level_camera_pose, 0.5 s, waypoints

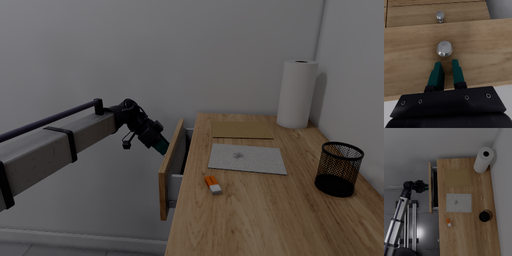R -93 413 840, 65 76 5, -8 0 100, 20. Base. Camera 511, 0 37 93, 100 -1 0
R477603460565576505492500600020 B500500500

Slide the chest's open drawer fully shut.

R494603458565575505492500600021
